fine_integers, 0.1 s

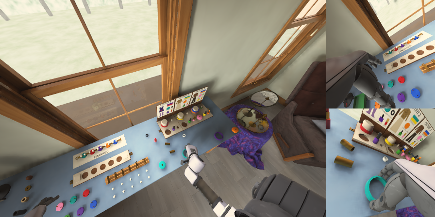R 283 -322 18, 0 0 -100, 77 -64 0, 66, tips 15 6 124, 24 87 125, 5 87 125, -11 40 64, -27 38 58. L 430 400 239, 0 0 -100, -100 0 0, 96, tips 15 12 123, 26 -105 124, 5 -106 125, -16 -106 122, -40 -102 103. Base. Camera 219 -43 908, 47 -35 -81, -59 -81 0
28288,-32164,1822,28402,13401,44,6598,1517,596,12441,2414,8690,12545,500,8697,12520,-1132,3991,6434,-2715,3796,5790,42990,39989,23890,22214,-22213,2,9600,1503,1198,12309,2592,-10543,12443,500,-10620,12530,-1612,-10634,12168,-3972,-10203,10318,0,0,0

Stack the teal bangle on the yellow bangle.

28721,-32418,2272,28460,13277,45,5098,1516,1769,12438,2415,8060,12548,500,7998,12422,-1132,3989,6147,-2714,3795,5554,42991,39989,23892,22211,-22209,6,9600,1500,1194,12310,2592,-10539,12445,500,-10616,12531,-1612,-10633,12168,-3972,-10201,10319,1,2,-1
